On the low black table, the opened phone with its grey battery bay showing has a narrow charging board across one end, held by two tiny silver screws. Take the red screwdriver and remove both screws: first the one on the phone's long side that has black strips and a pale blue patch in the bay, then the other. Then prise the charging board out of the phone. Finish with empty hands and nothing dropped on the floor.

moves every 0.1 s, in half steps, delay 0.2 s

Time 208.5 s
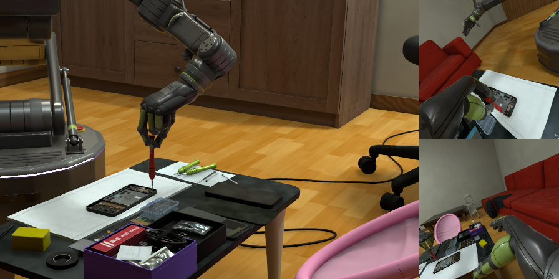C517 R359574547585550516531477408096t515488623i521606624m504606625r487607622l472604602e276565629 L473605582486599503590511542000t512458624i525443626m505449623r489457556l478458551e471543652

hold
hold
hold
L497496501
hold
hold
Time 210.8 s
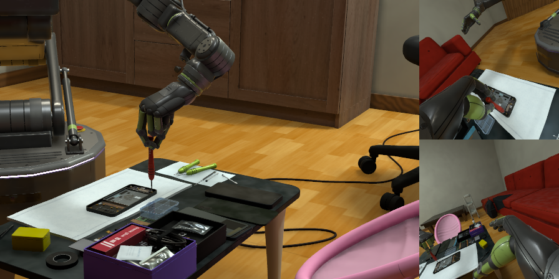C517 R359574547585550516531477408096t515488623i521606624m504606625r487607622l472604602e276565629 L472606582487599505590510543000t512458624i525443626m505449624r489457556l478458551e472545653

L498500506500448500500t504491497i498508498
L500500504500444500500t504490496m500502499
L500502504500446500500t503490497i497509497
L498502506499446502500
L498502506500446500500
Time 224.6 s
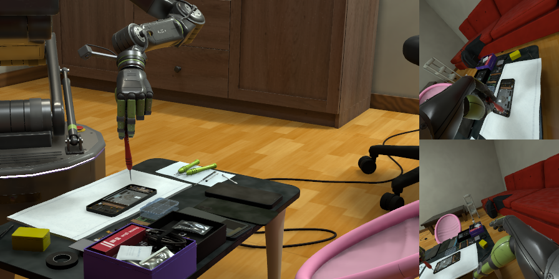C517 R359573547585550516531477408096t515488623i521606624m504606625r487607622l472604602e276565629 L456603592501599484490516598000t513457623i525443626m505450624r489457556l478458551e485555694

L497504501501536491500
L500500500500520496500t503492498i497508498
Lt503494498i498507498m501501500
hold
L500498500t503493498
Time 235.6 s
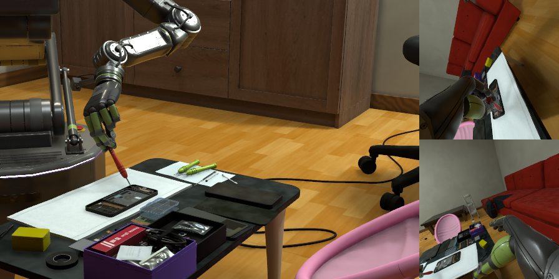C517 R359573547585550516531477408096t515488623i521606624m504606625r487607622l472604602e276565629 L446613599539587469540514591000t513458624i525443626m506450623r489457556l478458551e480561698

L484516511486500477500t502490496i497509497m500502499
L487516509488500481500t502493497i498508497m500501500
L490514508491502485500
L492508505494502491500t502493498
L496502502496500495500i498507498
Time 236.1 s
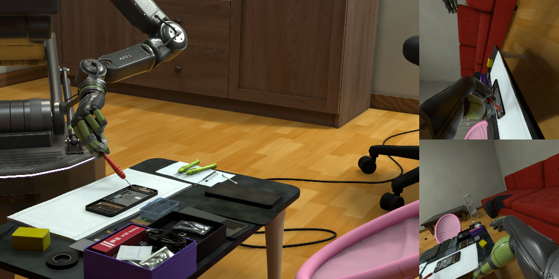C517 R359573547585550516531477408096t515488623i521606624m504606625r487607622l472604602e276565629 L442617602556572459543518589000t514458624i525443626m506450623r489457556l478458551e471571702

L500500500
hold
hold
hold
hold
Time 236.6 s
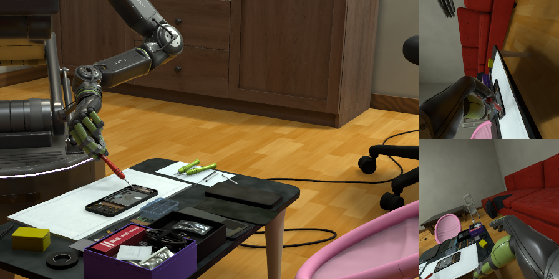C517 R359573547585550516531477408096t515488623i521606624m504606625r487607622l472604602e276565629 L441618602559568456544519588000t514458624i526443627m506450624r489457556l478458551e469572704

hold
L503500499
hold
hold
hold
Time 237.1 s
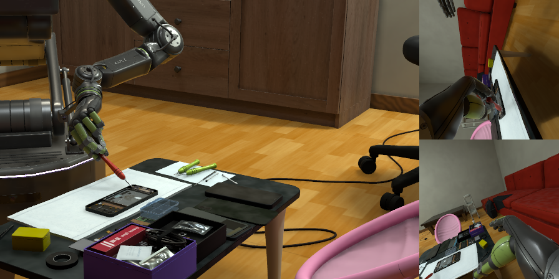C517 R359573547585550516531477408096t515488623i521606624m504606625r487607622l472604602e276565629 L442618602559568456544518588000t514458624i526443627m506450624r489457556l478458551e469572703

hold
L501500498502500501500
L504498498
L505496496502500504500
L505494496
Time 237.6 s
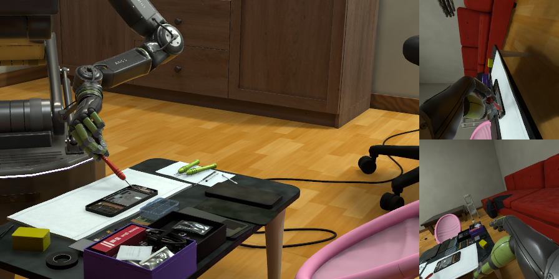C517 R359573547585550516531477408096t515488623i521606624m504606625r487607622l472604602e276565629 L442618602559568456544518588000t514458624i526443627m506450624r489457556l478458551e470572703

L505494496502498504500
L504496498
L504498498
L504500498
L504500498
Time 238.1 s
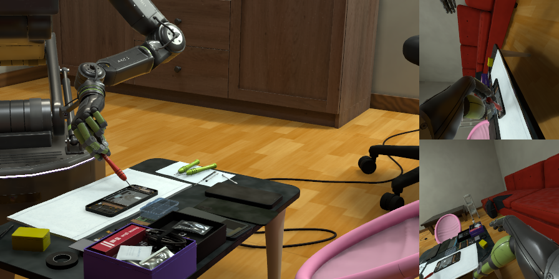C517 R359573547585550516531477408096t515488623i521606624m504606625r487607622l472604602e276565629 L443618601557571458543518589000t514458624i526443627m506450624r489457556l478458551e471571702

L503498499
hold
hold
hold
L499506502497500493500e497502498
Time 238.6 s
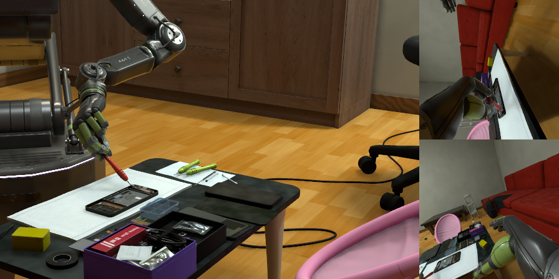C517 R359573547585550516531477408096t515488623i521606624m504606625r487607622l472604602e276565629 L444618601557571458543518589000t514458624i526443627m506450624r489457556l478458551e471571702

L496512502493500489500
L493514503491500485500
L492518505489500484500
L492520505487500483500
L492522505488500481500
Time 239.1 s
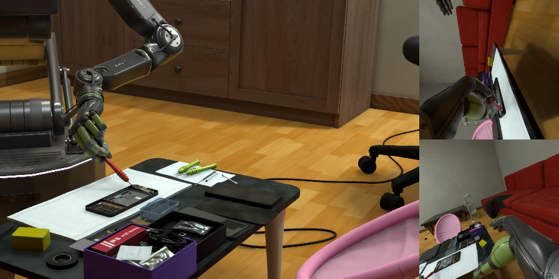C517 R359573547585550516531477408096t515488623i521606624m504606625r487607622l472604602e276564629 L443620601562564455544518588000t514458624i526443627m506450624r489457556l478458551e469573703

L495520504488500481500
L494520506488500481500
L495518504487500483500
L496518502489500484500
L496516502491500487500
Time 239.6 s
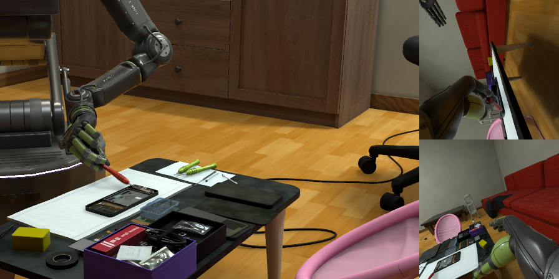C517 R359573547585550516531477408096t515488623i521606624m504606625r487607622l472604602e276564629 L442625602572547449547520586000t514458624i526443627m506450624r489457556l478458551e461578705

L497512501492500490500
L499506502
L500502500499500497500
L500500500
hold
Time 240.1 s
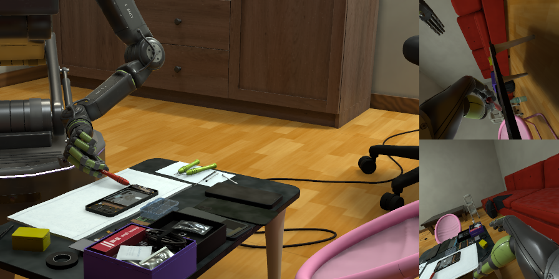C517 R359573547585550516531477408096t515488623i521606624m504606625r487607622l472604602e276564629 L441628602577534446550521584000t514458624i526443627m506450624r489457556l478458551e457581704

hold
L500504500498500496500
L499508502495500492500
L497508501495500492500
L500506500495500492500
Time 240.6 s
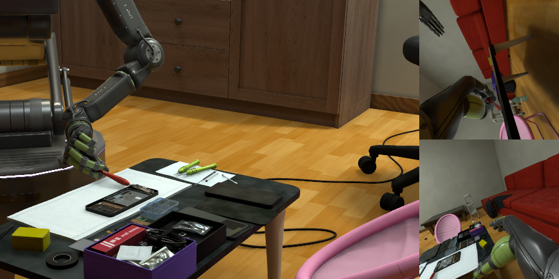C517 R359573547585550516531477408096t515488623i521606624m504606625r487607622l472604602e276564629 L441629602578532446550521584000t514458624i526443627m506450624r489457556l478458551e456581704

L500502500
hold
hold
hold
hold
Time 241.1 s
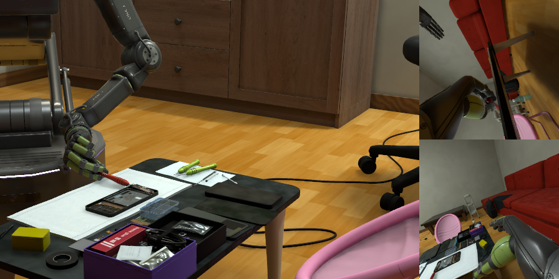C517 R359573547585550516531477408096t515488623i521606624m504606625r487607622l472604602e276564629 L441630602579527445551521583000t514458624i526443627m506450624r489457556l478458551e454582703

Lt501496499i499504499m500500499
L502500501t500501500i500501500m500500501
L502500504t500502500i500498500m500498500
Lt500504500i500496500m500496501
Lt500511500i499490499m500488500r500501502l500501501
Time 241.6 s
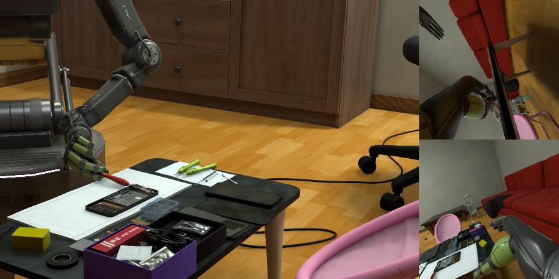C517 R359573547585550516531477408096t515488623i521606624m504606625r487607622l472604602e276564629 L441630603579527445551521583000t514459624i526443627m506450624r489457556l478458551e454582703

L502498501t501511500i499489499m500484501r500502506l500500503
Li498492498m500483501r500501504l500501503
Li497497498m500487501r500502506l501502506
Li497502498m500491501r500501505
Li497504498l501500503
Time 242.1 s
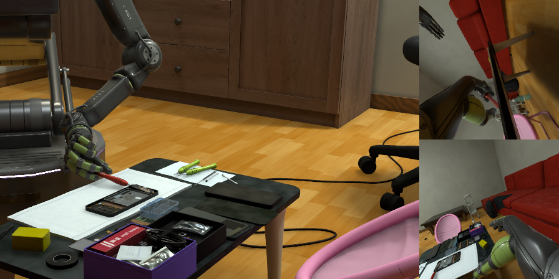C517 R359573547585550516531477408096t515488623i521606624m504606625r487607622l472604602e276564629 L441630603579527445551521583024t514470624i525429626m506434624r490458560l478459554e455582703

Li498506499m501496502l501500502
Li498507499m501498502r500500501
Li498507500m501500502
Li500503501m500505500
Li501501501m500506499l500500501
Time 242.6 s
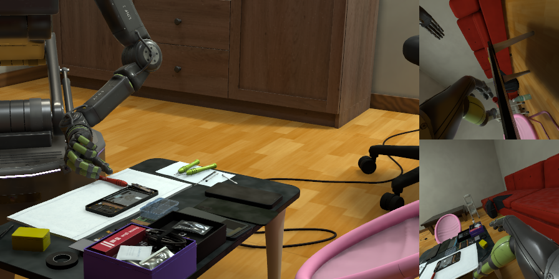C517 R359573547585550516531477408096t515488623i521606624m504606625r487607622l472604602e276564629 L441630603579527445551521583026t515471624i522434624m506428626r490459565l479461559e455582703

Li502500501m500505499
hold
L500496500
L500488500m500501500
L502482501
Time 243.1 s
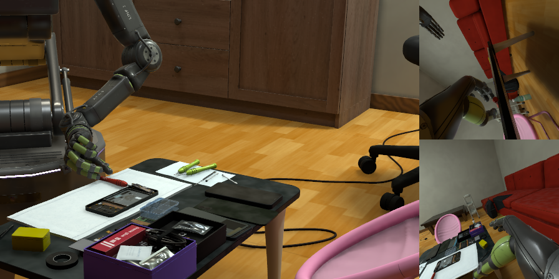C517 R359573547585550516531477408096t515488623i521606624m504606625r487607622l472604602e276564629 L441630603579527445551521583022t515471624i524435625m506434625r490459566l479461560e455582703

L503476499
L510472495505500503500
L518466490512500510500
L520466487518502513500
L520470487520504517500
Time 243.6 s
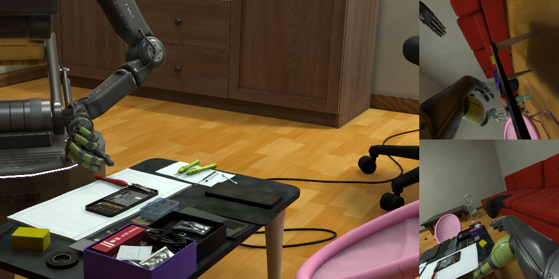C517 R359573547585550516531477408096t515488623i521606624m504606625r487607622l472604602e276564629 L443624602578531446551519584021t515471624i524435625m506435625r490459566l479461560e457581704

L518476490518504516500
L511486493514502511500
L505494496508500505500
hold
L500498500502500501500
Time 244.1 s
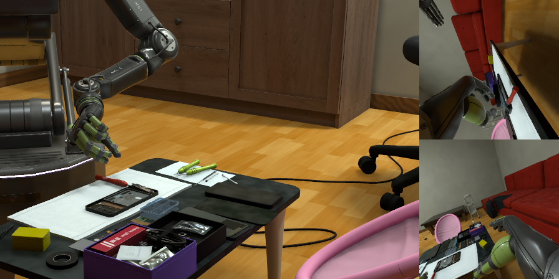C517 R359573547585550516531477408096t515488623i521606624m504606625r487607622l472604602e276564629 L447619600572548450551513585021t515471624i524435625m506435625r490459566l479461560e466575704

hold
hold
Lt500501500i500498500
Lt500508502i499489502m499507494
Lt500523502i498474502m499518479
Lt500534500i494467500m500521463
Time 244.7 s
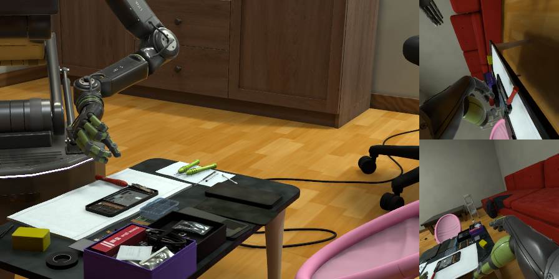C517 R359573547585550516531477408096t515488623i521606624m504606625r487607622l472604602e276564629 L447619600572549451551512585022t515472624i524435625m506435625r490459566l479461560e466575704

Lt500533497i495470496m500513459
Li494483496m501504470
Li496493497
hold
hold
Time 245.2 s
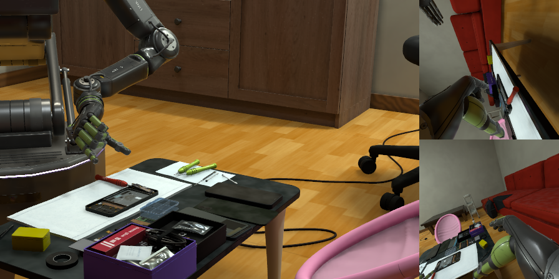C517 R359573547585550516531477408096t515488623i521606624m504606625r487607622l472604602e276564629 L447619600572549451551512585069t515510624i517397625m506456577r490459566l479461560e466575704

hold
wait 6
L503496499502502504500t501488501i500508500
L504494498507502507500t501484501i500511500
L510494492511502509500t500485501
L515496488512502510500t500488500i500511500
